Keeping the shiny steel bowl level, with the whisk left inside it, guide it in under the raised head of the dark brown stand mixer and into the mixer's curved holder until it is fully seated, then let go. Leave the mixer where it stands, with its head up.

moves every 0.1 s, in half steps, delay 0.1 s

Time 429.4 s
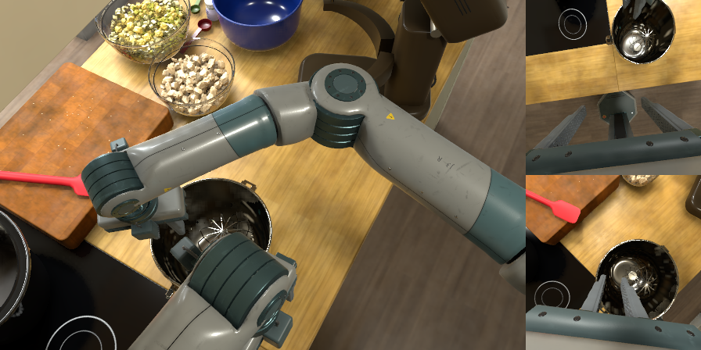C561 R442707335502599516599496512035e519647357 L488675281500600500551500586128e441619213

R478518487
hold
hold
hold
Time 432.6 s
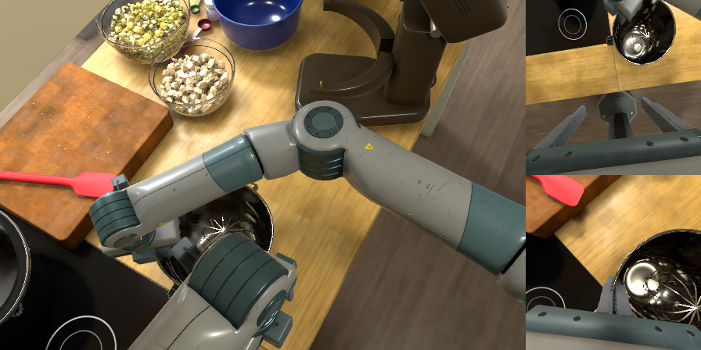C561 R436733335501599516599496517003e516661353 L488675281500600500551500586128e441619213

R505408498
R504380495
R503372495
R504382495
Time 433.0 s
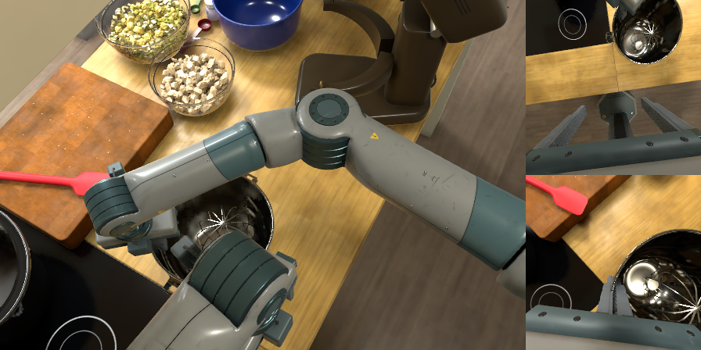C561 R436721335499599515599499516004e517655354 L489675282500600500551500586128e441619213

R505408498
R505434498
R504456500
hold
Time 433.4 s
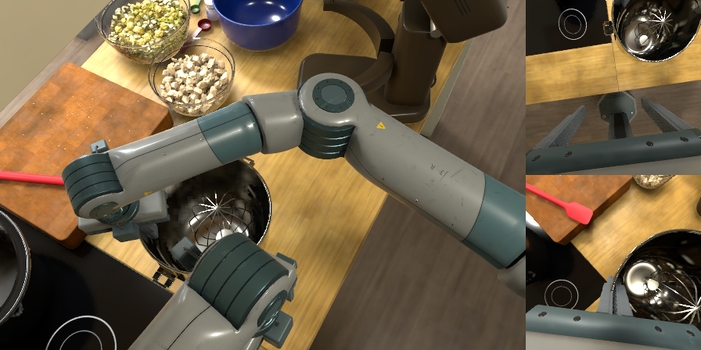C561 R436705335499599515599499516004e516646353 L489675281500600500551500586128e441619212

hold
R506492496503500490500
hold
hold
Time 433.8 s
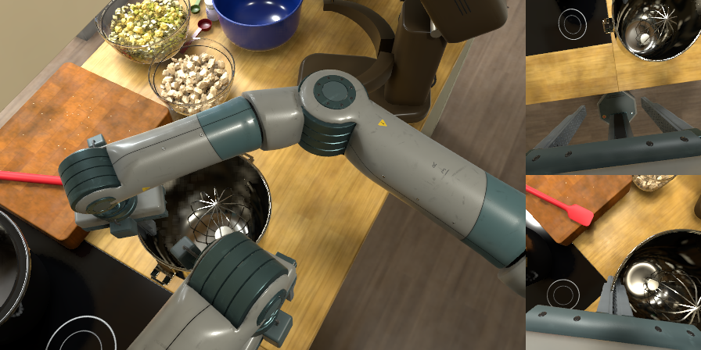C561 R436703335499599515599499516004e517644353 L489675281500600500551500586128e441619212

R504492497502500492500
hold
hold
hold
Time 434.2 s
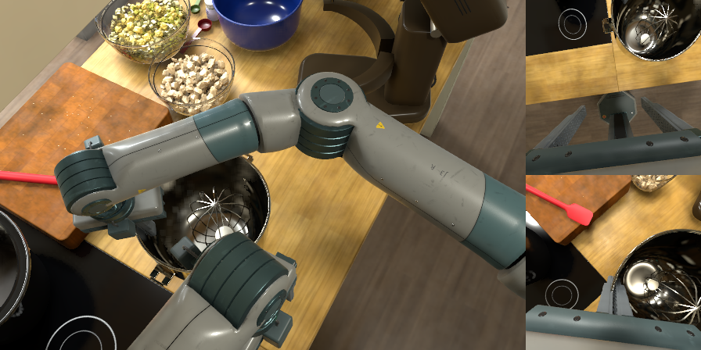C561 R435703335501599516599497516004e516644352 L489675281500600500551500586128e441619213

hold
hold
R508492497502500492500
hold
R508492497
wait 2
R508492506
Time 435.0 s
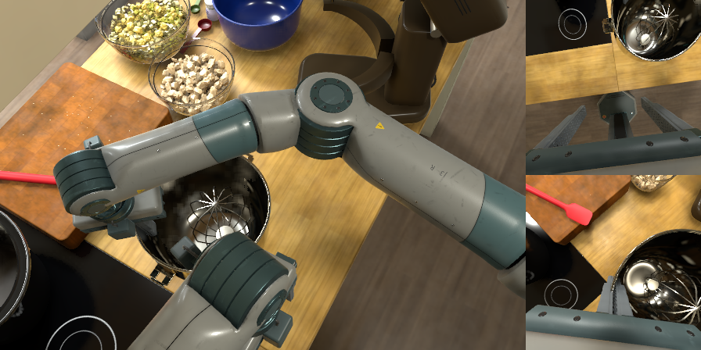C561 R436703335501599516599496516004e515644352 L489675281500600500551500586128e441619212

R510492516
R515490534
R519488552501498494500
R526486575501494494500
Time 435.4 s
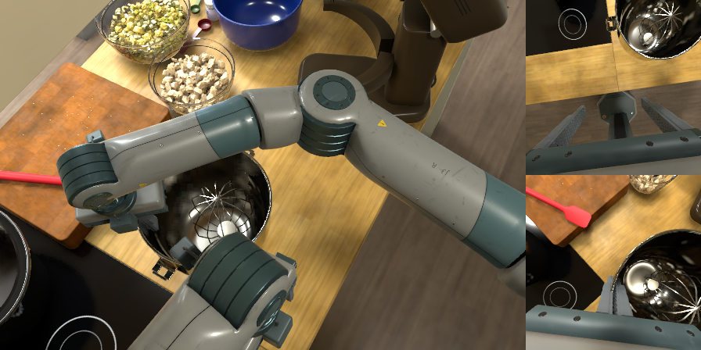C561 R437703338501599516599496517004e516644353 L488675281500600500551500586128e441619212

R529484595501492494500
R537482612502488492500
R540482622502486492500
R543482626502482492500
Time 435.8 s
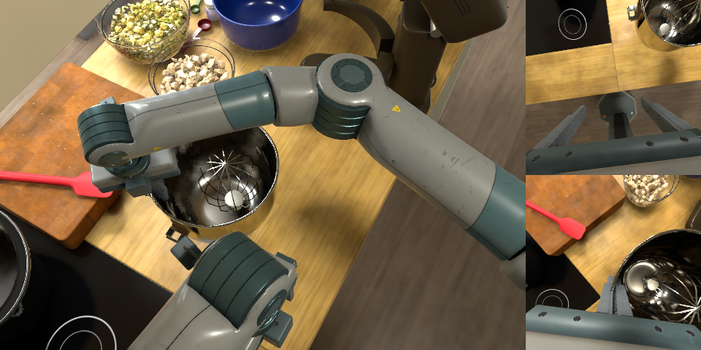C561 R441701354501599516597496522004e523644360 L489675281500600500551500586128e441619212

R544482628501482494500
R544480628503482495500
R546480629503482495500
R544480628504482493500
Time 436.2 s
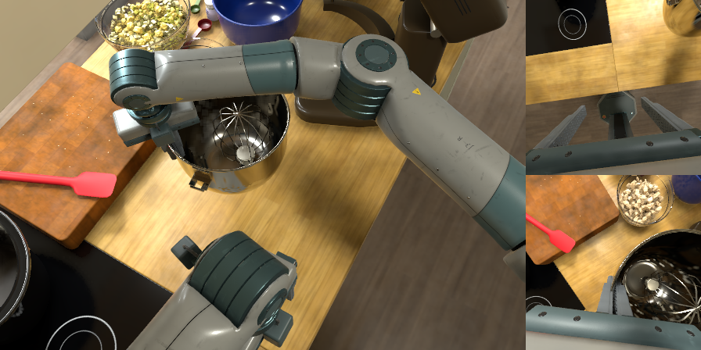C561 R447700377499599515594496533004e532643368 L489675282500600500551500586128e441619212

R547480628504482493500
R547480626504482493500
R550480625504482493500
R555484623503484495500
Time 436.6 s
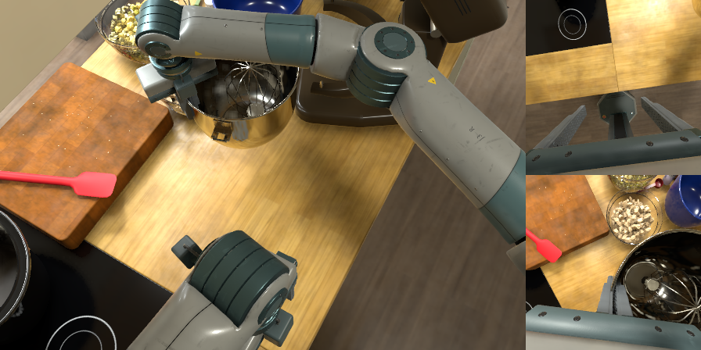C561 R453698399497599515589496544004e538642372 L489675282500600500551500586128e441619212

R561488621504488495500
R568492616505492494500
R576496613
R587504600
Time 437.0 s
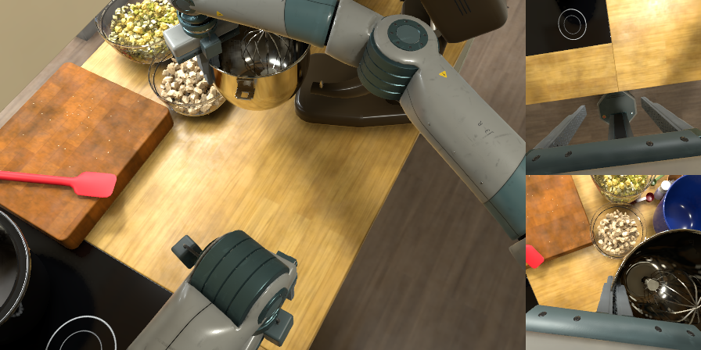C561 R463697420496599514586496552004e543642376 L489675282500600500551500586128e441619212

R596510590
R606518570
R609522549
R607524528
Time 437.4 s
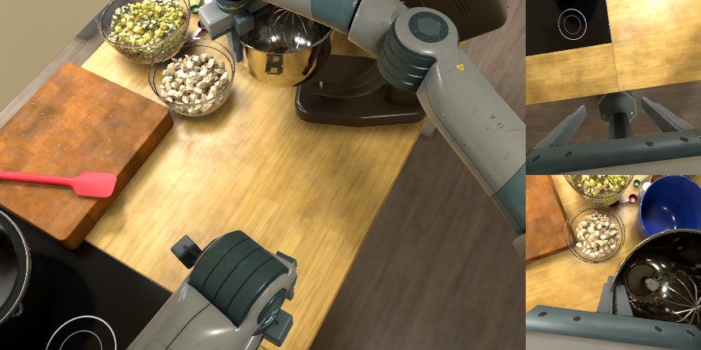C561 R478700435496599515586496552004e552643380 L489675282500600500551500586128e441619212

R598524508
R584520497
R572518489
R557514488503500495500
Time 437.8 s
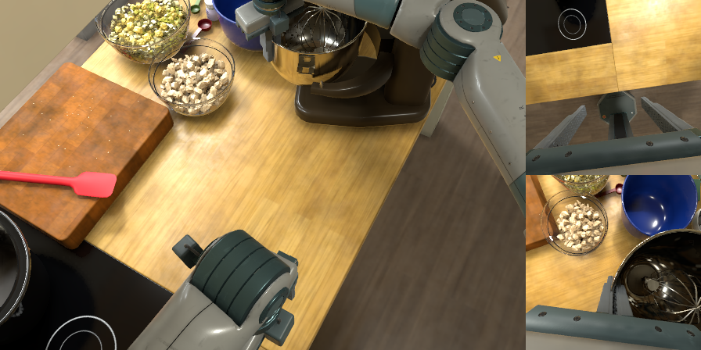C561 R492705438496599515586496551004e570647387 L489675282500600500551500586128e441619212

R548510488
R536504491
R526498493
hold
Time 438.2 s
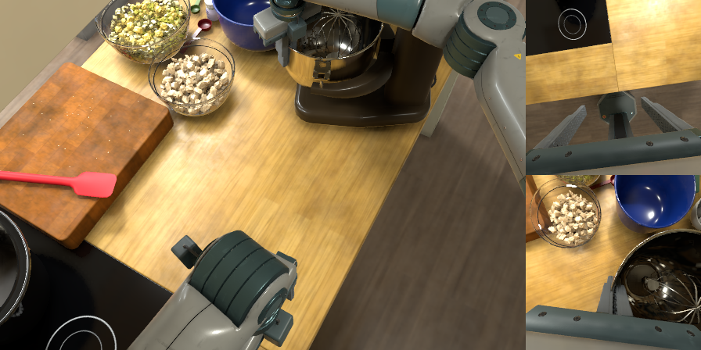C561 R500709437496599515586496551004e580649390 L489675282500600500551500586128e441619212

R507492495
hold
R504492495505500494500
hold
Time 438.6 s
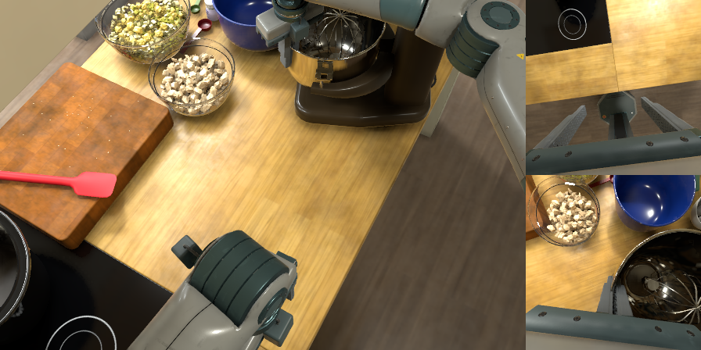C561 R501709437496599515586496551004e582649390 L489675282500600500551500586128e441619212

hold
hold
R502492496
R497496496504498495500
R495500496
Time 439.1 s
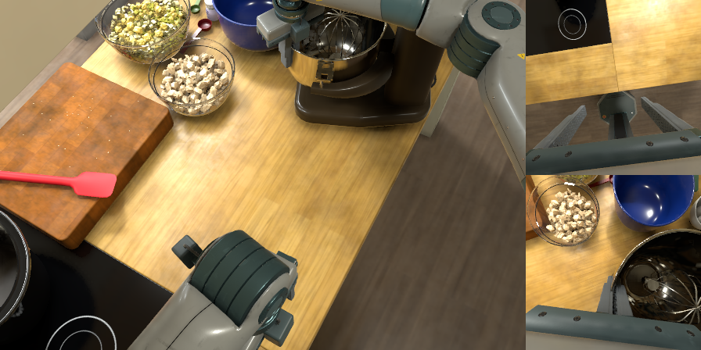C561 R502709437496599515586496551004e582649390 L489675282500600500551500586128e441619212

R497504496
R502506496
R504506497
R504506497
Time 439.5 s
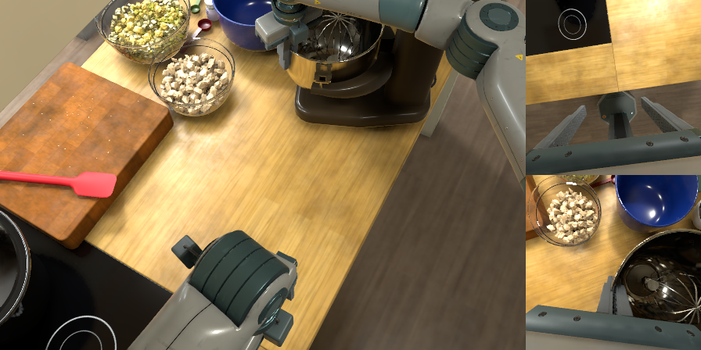C561 R500711437495599515585496552004e582650390 L489675282500600500551500586128e441619212

R504504497
R502504496505500494500
R503504495
R503506495
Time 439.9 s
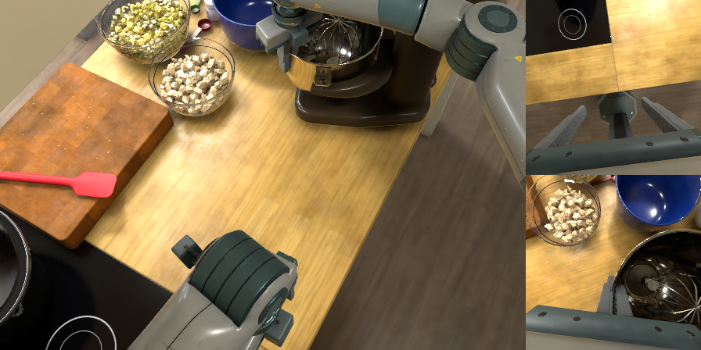C561 R500713437495599516586496552004e582651390 L489675282500600500551500586128e441619212

R504506495
R504506495
R504504497
R504500497
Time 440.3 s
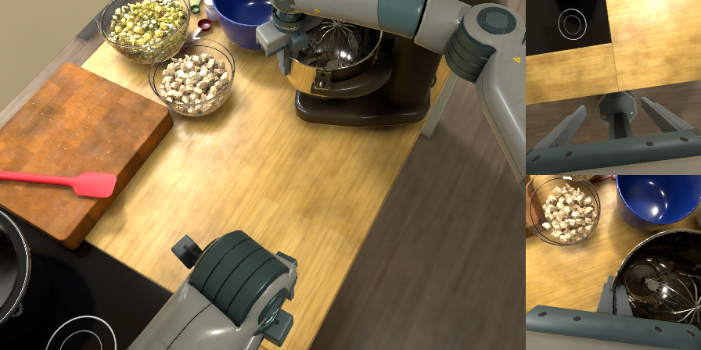C561 R501716437495599516586496552004e582652390 L489675282500600500551500586128e441619212

hold
R502496496
hold
hold
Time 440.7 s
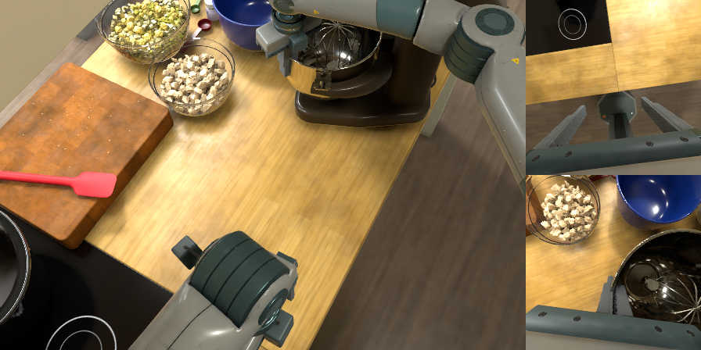C561 R501717437496599516585495552004e581653390 L489675282500600500551500586128e441619212

R502490496504500495500
hold
R502490496504500495500
hold
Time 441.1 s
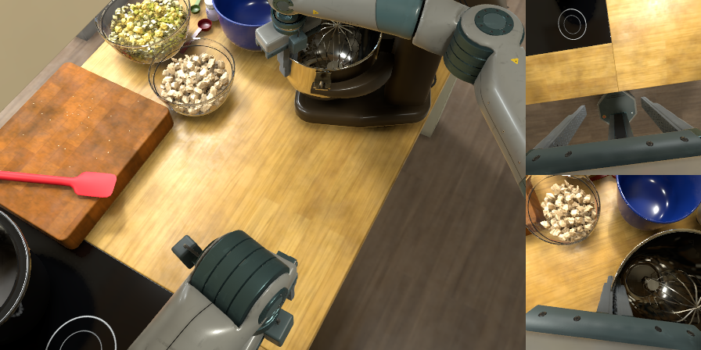C561 R501717437496599515585495552004e581653390 L489675282500600500551500586128e441619212

R502496496500500500531
hold
hold
hold
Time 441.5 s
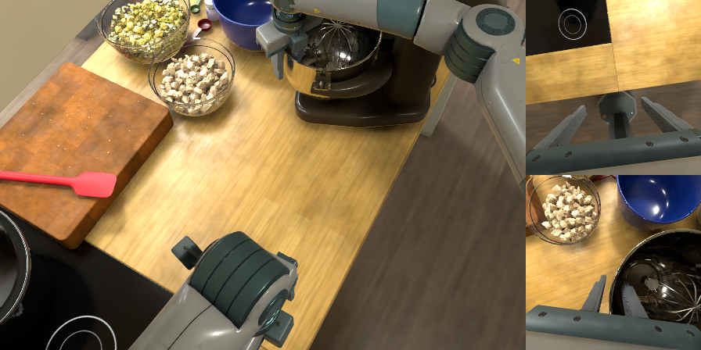C561 R501716437496599515585496552035e581653390 L489675281500600500551500586128e441619212

hold
R503492499502500501500
R504478497
R504450497
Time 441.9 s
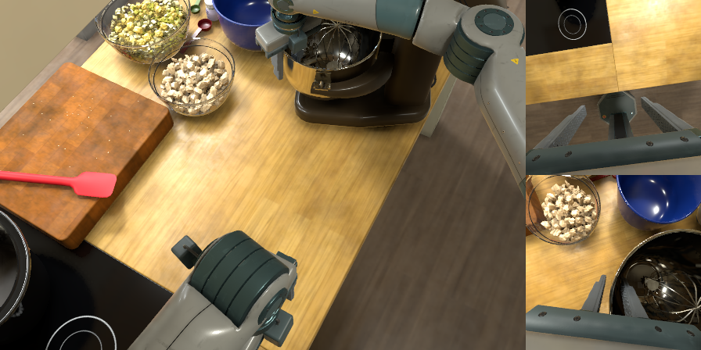C561 R501716437496599516585495552035e581653390 L489675282500600500551500586128e441619212

R502424496
R500396496
R495378491
R479382470500502500500
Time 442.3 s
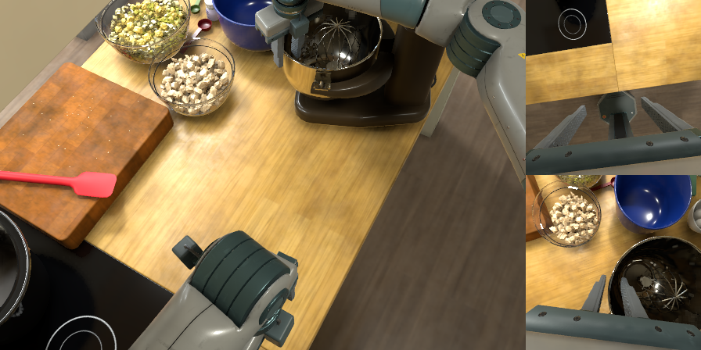C561 R501704437495599516585496552035e581649390 L489675282500600500551500586128e441619212

R459400442
R439428416
R425448403
R425466403
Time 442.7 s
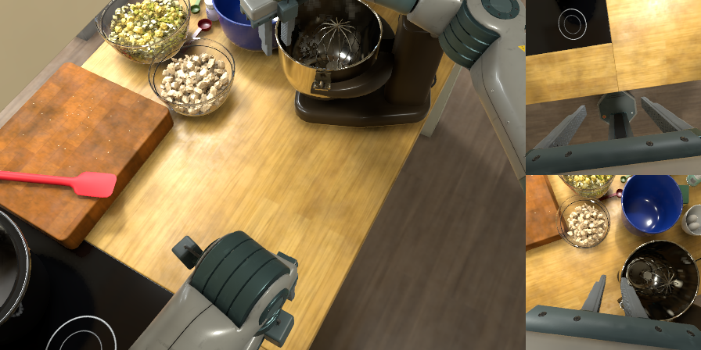C561 R495689430495599516586496551035e576641388 L489675281500600500551500586128e441619212

R432476411
R449484431
R467488450
R483492472
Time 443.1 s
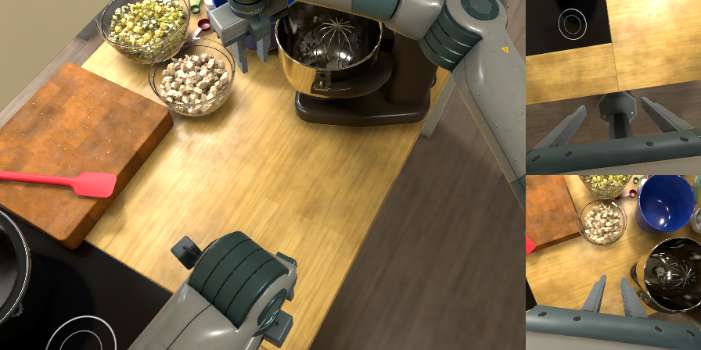C561 R483685415496599516586495551035e568639386 L489675281500600500551500586128e441619212

hold
hold
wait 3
R500496496
R498496495
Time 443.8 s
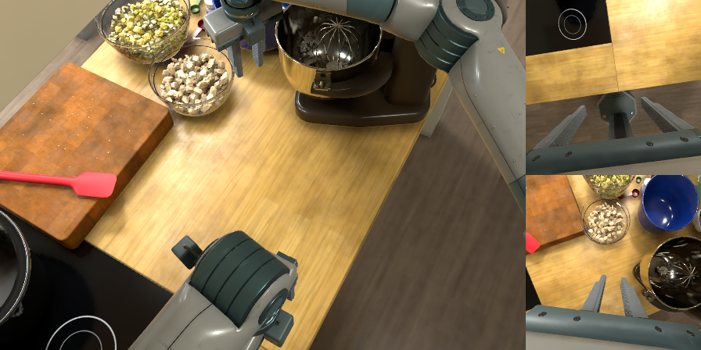C561 R481684412495599516586496551035e566638385 L489675282500600500551500586128e441619212

hold
R498498495
hold
hold
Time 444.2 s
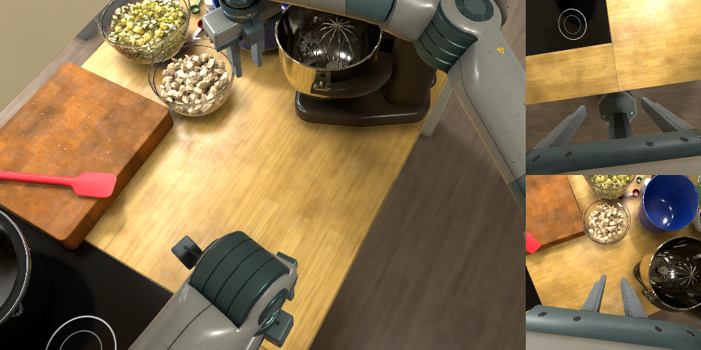C561 R481684412495599516586496551035e566638385 L489675282500600500551500586128e441619212

hold
hold
hold
hold
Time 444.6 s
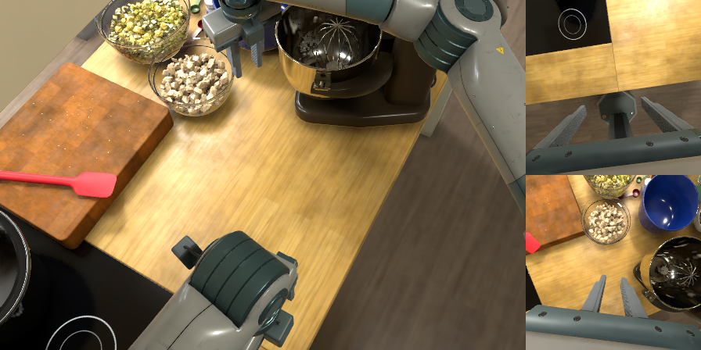C561 R481684412495599516586496551035e565638385 L489675282500600500551500586128e441619212

hold
hold
